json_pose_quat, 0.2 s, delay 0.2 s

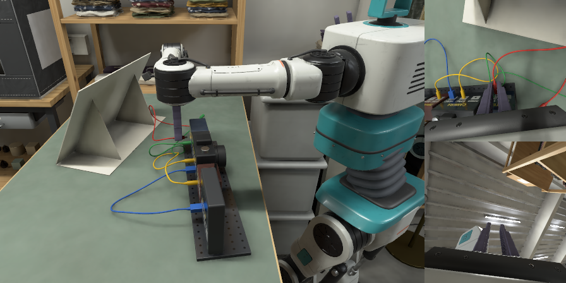R 285 -131 406, 16 36 92, 62 69 -38, 26. L 418 412 68, -19 9 -98, 89 -41 -21, 11. Base. Camera -362 783 549, 73 -47 -51, -54 -84 1
{"right": {"position": [0.285, -0.131, 0.406], "rotation": [0.920, -0.200, 0.012, -0.338], "gripper": 0.026}, "left": {"position": [0.418, 0.412, 0.068], "rotation": [0.088, -0.837, -0.537, 0.058], "gripper": 0.011}, "base": [0.000, 0.000, 0.000]}

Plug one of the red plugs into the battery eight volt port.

{"left": {"position": [0.433, 0.398, 0.060], "rotation": [0.087, -0.837, -0.537, 0.057], "gripper": 0.000}}
